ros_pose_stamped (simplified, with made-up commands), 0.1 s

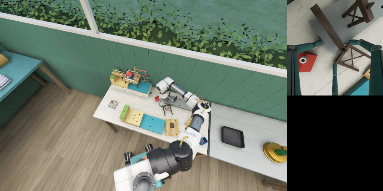R 500 -417 22, -15 -23 -96, -97 20 11, 95, tips 0 -52 199, 48 27 200, -48 27 200. Base. Camera 55 -30 1103, 48 -15 -86, -31 -95 0
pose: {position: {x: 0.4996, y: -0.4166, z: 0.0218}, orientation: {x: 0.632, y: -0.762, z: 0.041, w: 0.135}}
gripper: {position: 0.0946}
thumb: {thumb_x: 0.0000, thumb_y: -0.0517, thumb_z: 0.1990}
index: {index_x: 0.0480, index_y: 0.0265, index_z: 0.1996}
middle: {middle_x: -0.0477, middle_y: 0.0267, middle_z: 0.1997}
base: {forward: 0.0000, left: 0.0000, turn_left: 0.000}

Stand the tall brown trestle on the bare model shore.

pose: {position: {x: 0.4998, y: -0.4172, z: 0.0202}, orientation: {x: 0.632, y: -0.762, z: 0.042, w: 0.136}}
gripper: {position: 0.0799}
thumb: {thumb_x: 0.0000, thumb_y: -0.0527, thumb_z: 0.1997}
index: {index_x: 0.0280, index_y: 0.0215, index_z: 0.1985}
middle: {middle_x: -0.0287, middle_y: 0.0227, middle_z: 0.1986}
